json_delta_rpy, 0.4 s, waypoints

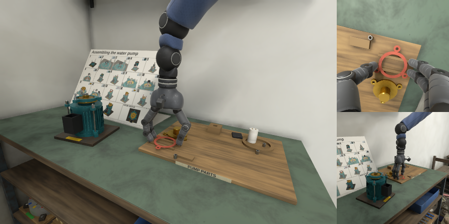R 661 -380 39, 0 0 -100, 10 100 0, 79, tips 0 -51 176, 15 49 178, -15 50 178. Base. Camera 141 -498 303, 93 20 -30, 22 -97 4

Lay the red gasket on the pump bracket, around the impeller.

{"arm": {"position": {"x": -0.2, "y": -0.2, "z": -0.4}, "rotation": {"roll": -0.2, "pitch": 0.0, "yaw": 0.0}, "grip": 0.44, "thumb": {"thumb_x": 0.0, "thumb_y": 6.9, "thumb_z": 0.0}, "index": {"index_x": 0.0, "index_y": -4.5, "index_z": 0.0}, "middle": {"middle_x": 0.0, "middle_y": -6.7, "middle_z": 0.0}}}
